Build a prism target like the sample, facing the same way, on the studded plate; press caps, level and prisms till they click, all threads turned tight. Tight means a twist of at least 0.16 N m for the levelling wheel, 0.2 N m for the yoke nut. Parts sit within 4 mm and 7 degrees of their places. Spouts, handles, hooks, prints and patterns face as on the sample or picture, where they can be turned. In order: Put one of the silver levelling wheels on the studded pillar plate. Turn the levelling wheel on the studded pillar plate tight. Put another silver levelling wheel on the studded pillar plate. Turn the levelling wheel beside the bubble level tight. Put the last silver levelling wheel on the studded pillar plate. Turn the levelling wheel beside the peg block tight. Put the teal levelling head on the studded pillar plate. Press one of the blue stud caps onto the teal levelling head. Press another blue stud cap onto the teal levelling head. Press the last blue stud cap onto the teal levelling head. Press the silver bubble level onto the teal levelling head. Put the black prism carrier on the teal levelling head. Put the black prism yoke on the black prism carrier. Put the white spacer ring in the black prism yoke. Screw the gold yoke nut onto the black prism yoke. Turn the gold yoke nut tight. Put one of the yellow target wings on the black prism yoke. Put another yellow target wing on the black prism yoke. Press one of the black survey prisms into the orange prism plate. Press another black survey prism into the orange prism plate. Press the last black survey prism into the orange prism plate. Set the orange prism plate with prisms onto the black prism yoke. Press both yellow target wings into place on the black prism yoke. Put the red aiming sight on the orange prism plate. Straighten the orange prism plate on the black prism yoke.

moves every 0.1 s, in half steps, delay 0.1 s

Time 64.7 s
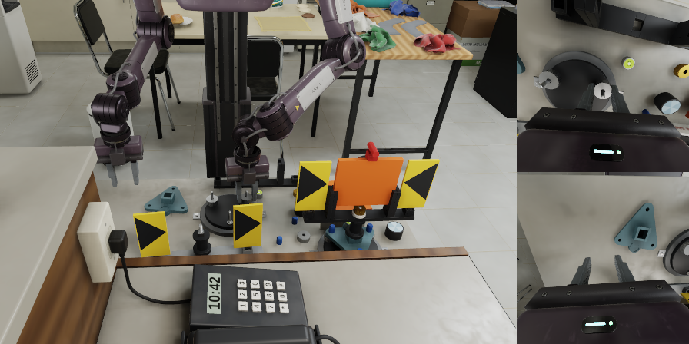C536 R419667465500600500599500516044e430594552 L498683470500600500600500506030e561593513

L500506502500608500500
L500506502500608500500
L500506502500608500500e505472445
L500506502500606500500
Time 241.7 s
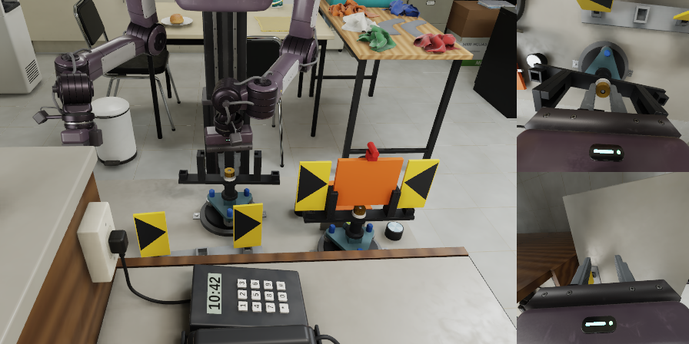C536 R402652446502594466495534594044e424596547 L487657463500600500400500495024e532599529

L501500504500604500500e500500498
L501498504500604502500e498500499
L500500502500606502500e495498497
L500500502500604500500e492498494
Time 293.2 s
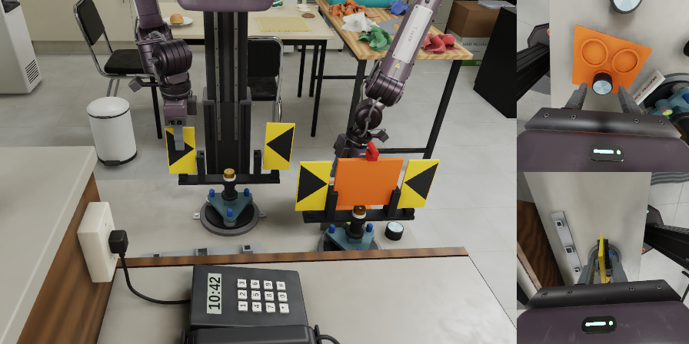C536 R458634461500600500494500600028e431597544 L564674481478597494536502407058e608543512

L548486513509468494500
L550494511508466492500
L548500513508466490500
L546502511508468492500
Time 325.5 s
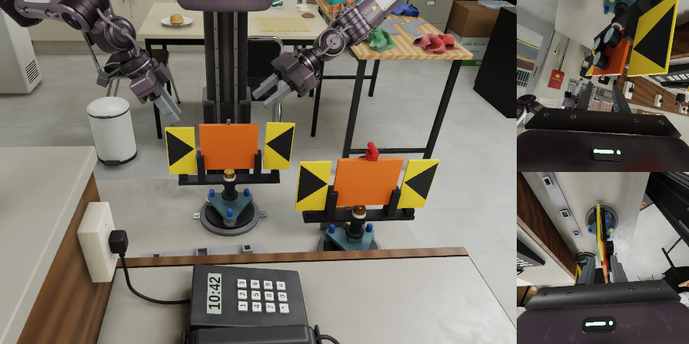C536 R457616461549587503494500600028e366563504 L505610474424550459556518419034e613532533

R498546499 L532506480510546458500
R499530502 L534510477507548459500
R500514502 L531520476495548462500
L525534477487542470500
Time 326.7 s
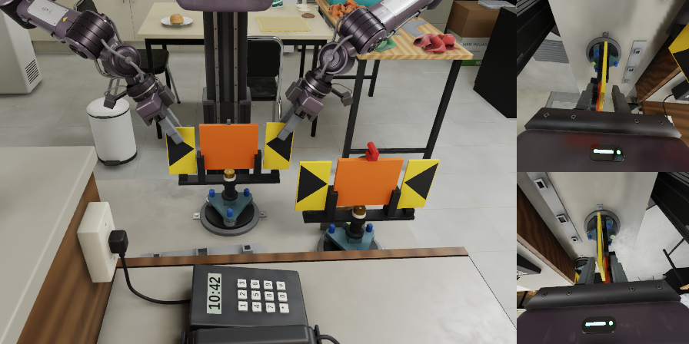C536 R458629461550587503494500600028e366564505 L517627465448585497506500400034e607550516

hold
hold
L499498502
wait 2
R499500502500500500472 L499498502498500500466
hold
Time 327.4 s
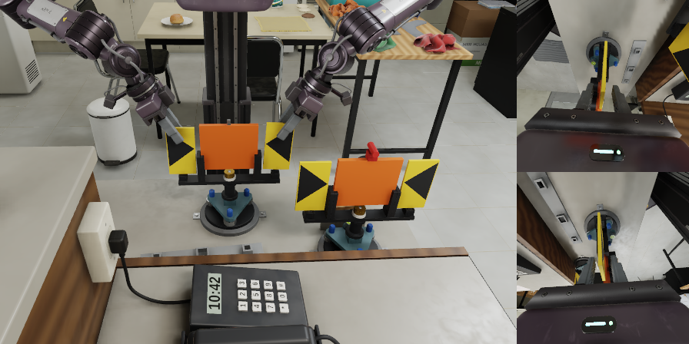C536 R458629461550587503494500600028e366564505 L517626465448585497506500400034e607550516

hold
hold
hold
hold
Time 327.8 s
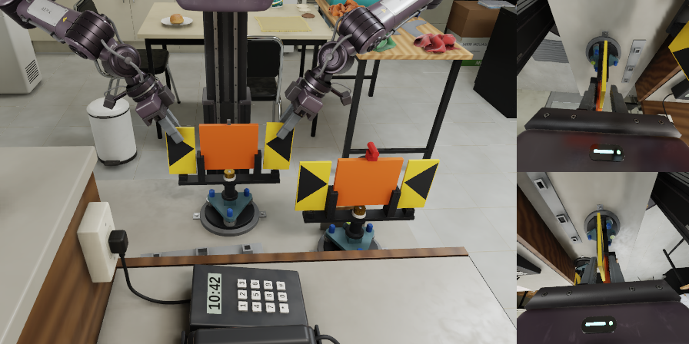C536 R458629461550587503494500600014e366564505 L517626465448585496506499400020e607550516

hold
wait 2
L499502502
R500500502 L496504501501500498500
R500504502 L494508501501500496500
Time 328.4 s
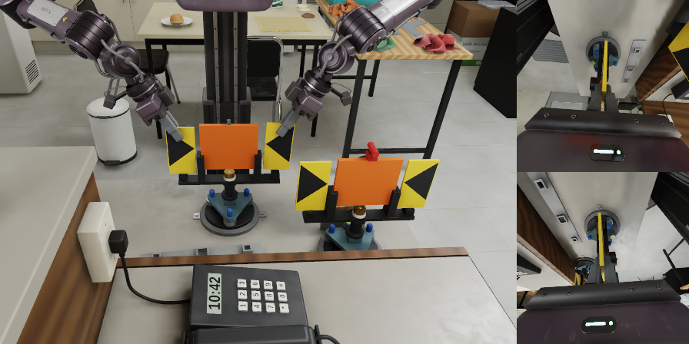C536 R458629461550587503494500600005e366564505 L517626465448585496506499400005e607550516

R500506502 L494510501
L497514503
R501508504 L497516503
R503510503 L497518503
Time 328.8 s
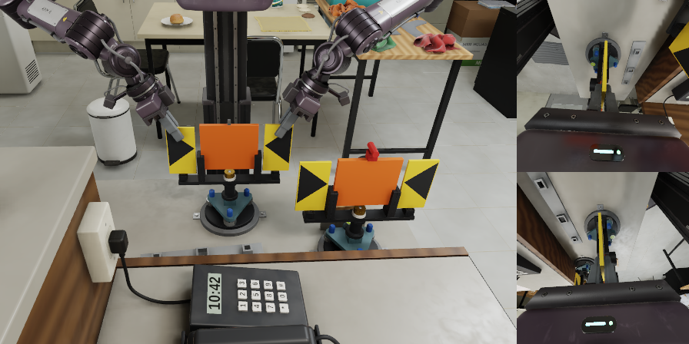C536 R458629461550587503494500600005e366564504 L516628465450586496506499400005e606551514

R503512503 L497518503
L497516503
R502514501
hold
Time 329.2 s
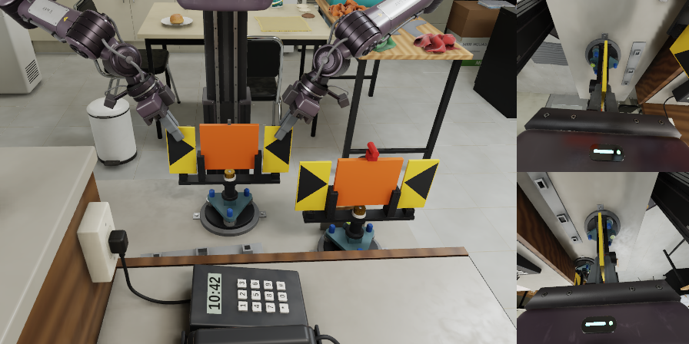C536 R458629461549587503494500600005e366564504 L516629465450586496506499400005e605552514

hold
R501510504 L497510503
R501506504 L499506502
R499502502 L499502504
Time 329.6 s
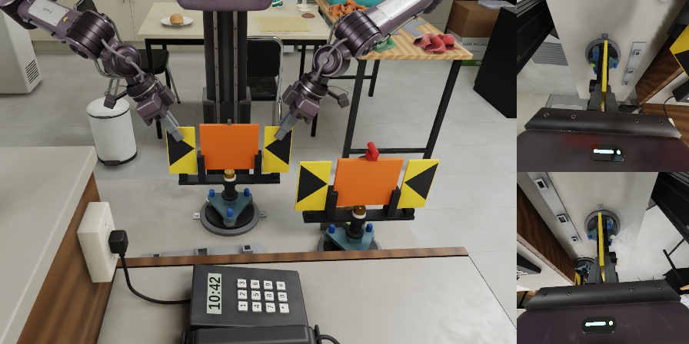C536 R458629461550587503494500600005e366565504 L516629464450586497506499400005e605552514

R499500502 L499500504500500500500
R499500504
hold
hold
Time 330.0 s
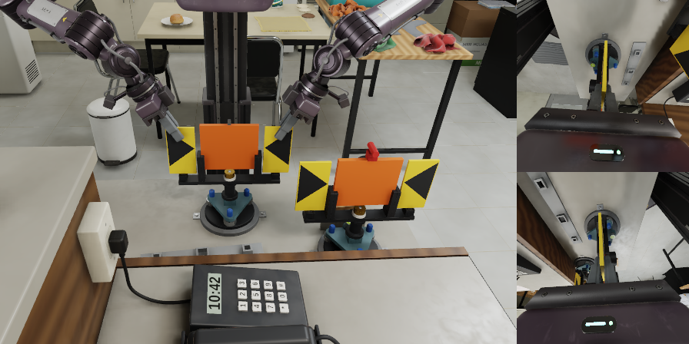C536 R458629461550587503494500600005e366564504 L516629464450586497506500400005e605552514

hold
R500498502500500500500
hold
hold
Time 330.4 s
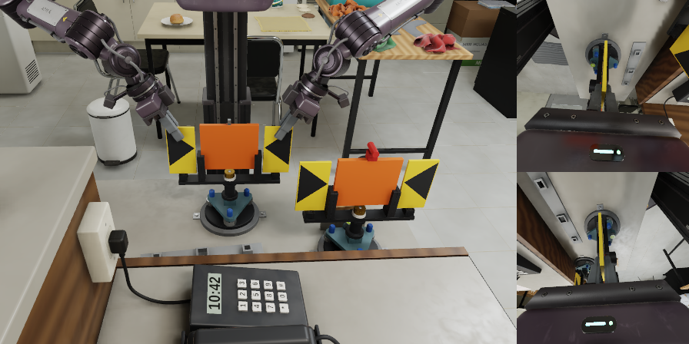C536 R458629461550587503494500600005e366564505 L516629465450586497506499400005e605552514

R499500502
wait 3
R500500502500500500523 L500502502500500500523
hold
hold
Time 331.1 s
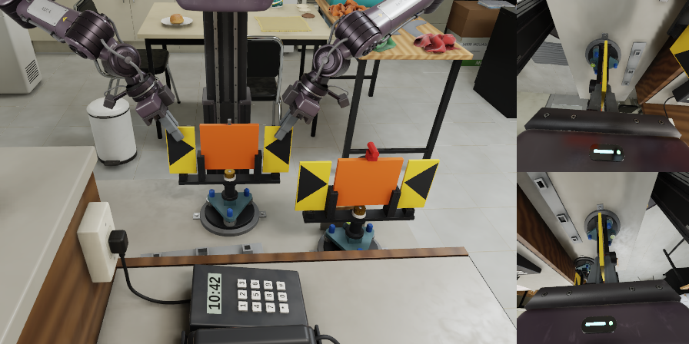C536 R458629461550587503494500600005e366564505 L516629465450586497506499400005e605552514

R499500502
hold
hold
L499498502
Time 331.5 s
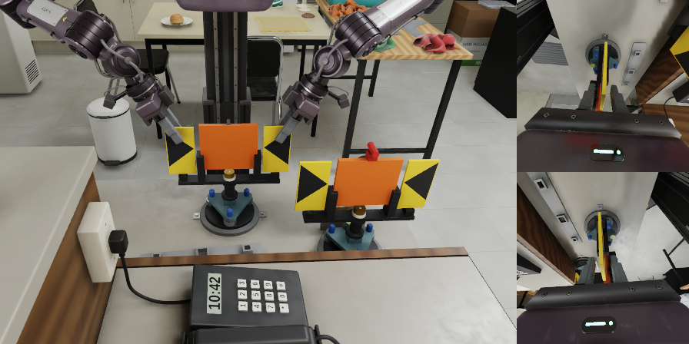C536 R458629461550587503494500600028e366564505 L516629465450586497506500400028e605552514

hold
hold
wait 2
R500474502 L517484496493506496528
R496448501 L543468490481512490500
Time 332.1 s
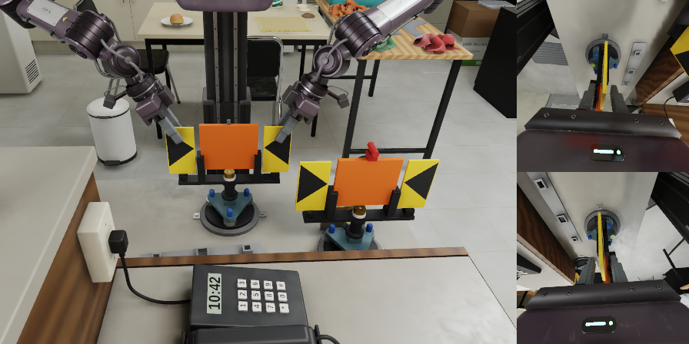C536 R458629461550587503494500600028e366564505 L516629465450586497506499400028e605552514

R481434496495502505500e484462483 L573462480470518485500
R461436493491502513500e474446486 L594464473461524476500
R435474487488502517500e470446505 L606470470456530470500
R413522480486504520500 L610478469452532464500
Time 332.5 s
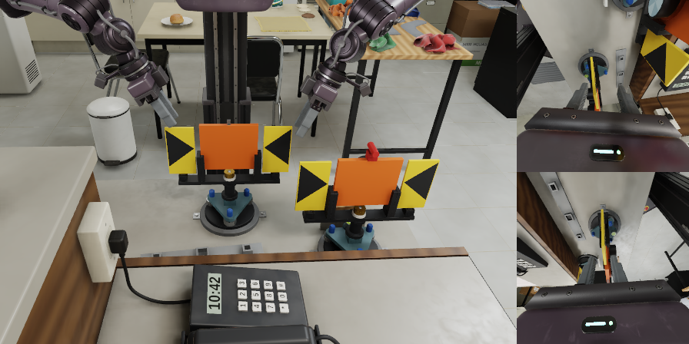C536 R454616460546589499495503600028e362556502 L531622460460590484491479403056e611541522

R406550478485504522500 L606486470454532462500
R410562477483504523500 L602490469455534458500
R414568478483504523500 L600498470456534455500
R417570479481504523500 L600506470458532453500
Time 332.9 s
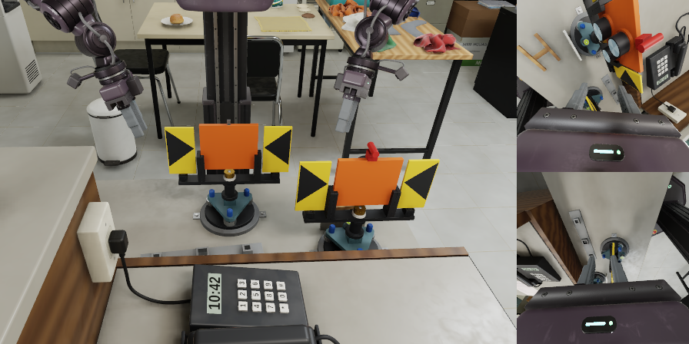C536 R434625455530594487496514599028e356547509 L555618453479589459457454422056e613525534

R421568480481504523500 L600516470461530450500
R421568480483506523500 L598526472465528449500
R421568480484506520500 L594542473466528446500
R426562483486504518500 L588558474466526444500
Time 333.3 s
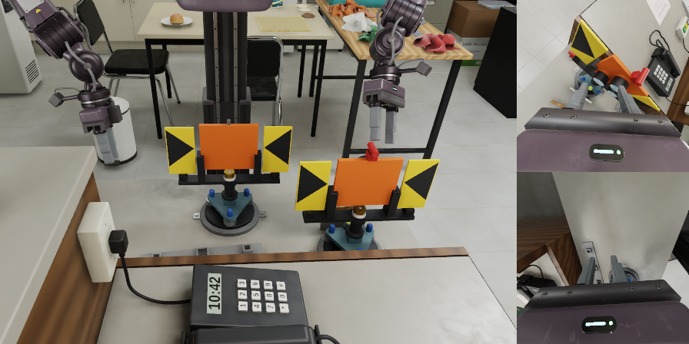C536 R416641449513596474496527596028e354544513 L577621446499578437424458449056e613518538

R439546486489502513500 L575578480470522445500
R456528490494502508500 L558594486475518446500
R476512495497500505500 L535604491479514456500
L516612498484510467500e463630468
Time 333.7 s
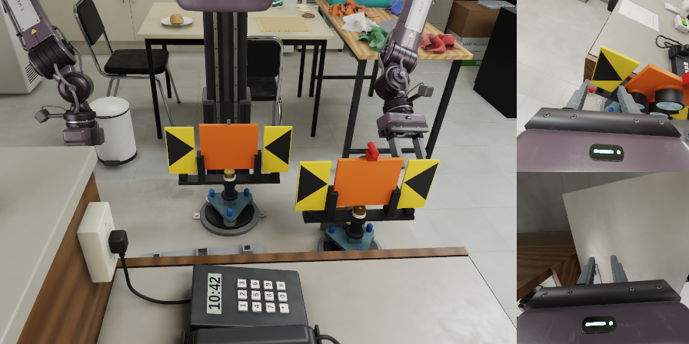C536 R402651446503594466495534594028e354544515 L595638441516559421405486471056e612536533

L502616501491504480500
L494616499
L492616502
L492606502
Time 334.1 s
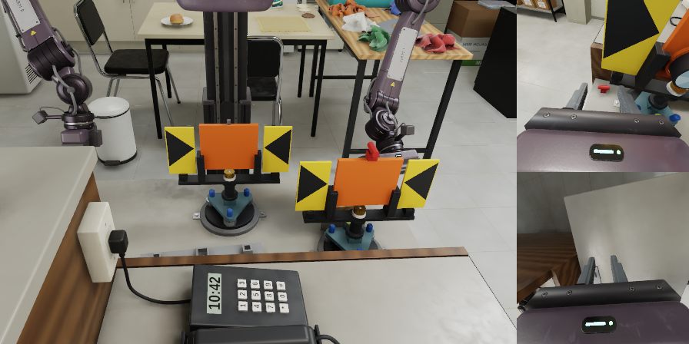C536 R402652446502594466494534594028e354544515 L598663440521550416403501476056e603561527

L495582503
L497554503
L499528502
hold
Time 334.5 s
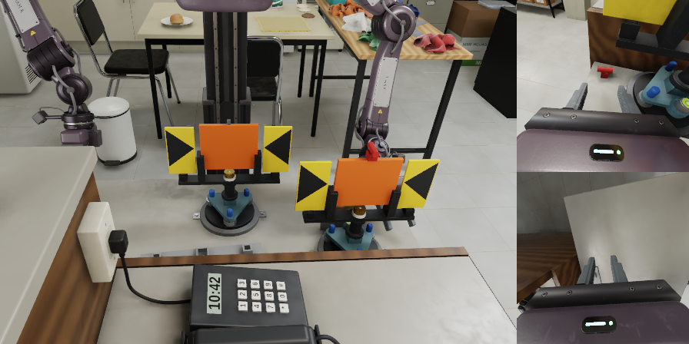C536 R402652445502594466494534594028e354544515 L597681440521550416403500476056e591577524

hold
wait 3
L500498500
hold
L500498500
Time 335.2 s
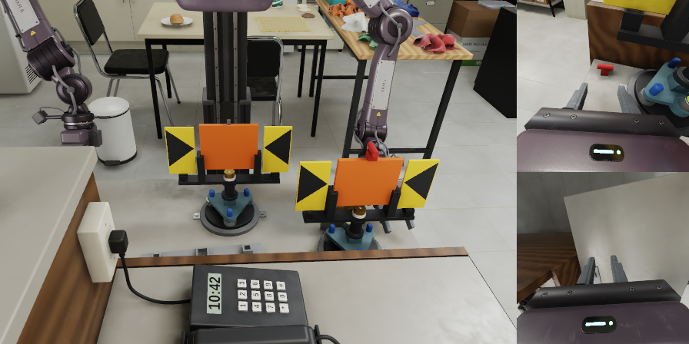C536 R402652445502594466494534594028e354544515 L597682440521550416403500476056e590578524

hold
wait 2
L504500481500502500500
L505504462
L507508453
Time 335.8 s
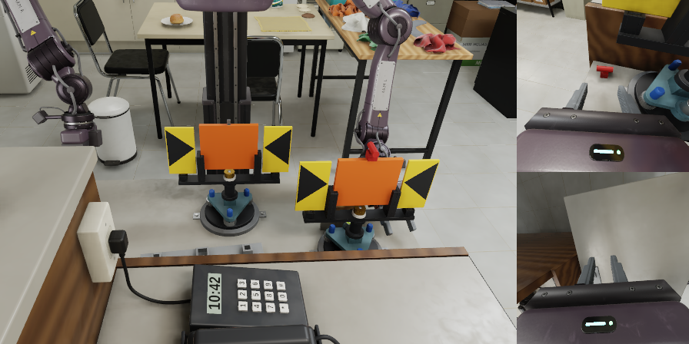C536 R402652446502594466494534594028e354544515 L597682437520550416403500477056e590578523

L511510452
L513510452
L512512456
L510510465
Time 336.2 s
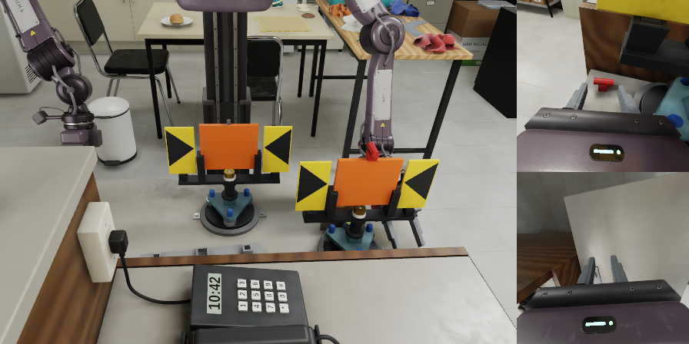C536 R402652445502594466494534594028e354544515 L600685426520550416403500477056e584582517

L506506474
L503502487
hold
hold
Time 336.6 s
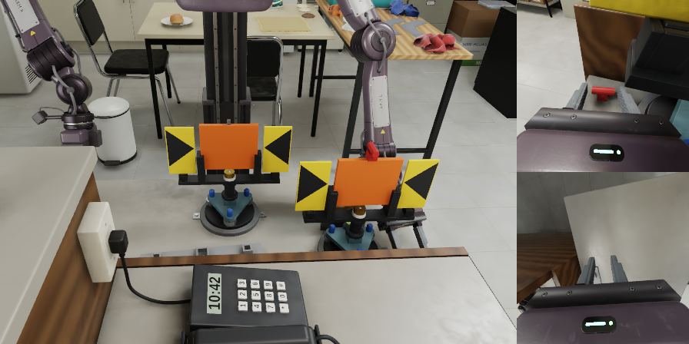C536 R402652445502594466494534594028e354544515 L601687420520550416403500477056e577585512

hold
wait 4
L501498504500502500460
L501498504498502500460
L500498502498500500460
